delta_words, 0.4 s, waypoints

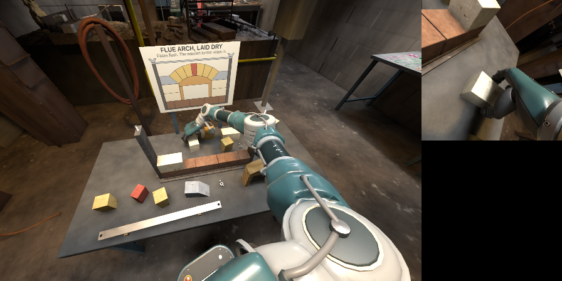R -111 634 567, -5 99 16, -95 0 -31, 62, tips 15 8 124, 23 86 126, 7 85 126, -10 40 66, -22 39 60. Base. Camera 683, 0 75 66, 100 0 0

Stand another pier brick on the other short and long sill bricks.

R down 4 tipaway 0 close 22t500506500i500492500m500493500r500500500l500500500 B500500500
